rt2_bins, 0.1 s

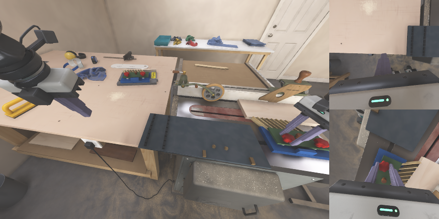R 394 -509 981, 0 0 -100, 99 11 0, 37. L 408 260 1114, 31 0 -95, 0 -100 0, 0. Base. Head 0 44. Camera 152 0 1373, 72 0 -69, 0 -100 0

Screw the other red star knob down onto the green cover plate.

0 128 128 128 128 128 82 200 128 128 128 128 128 128 254 128 128 128 128 128
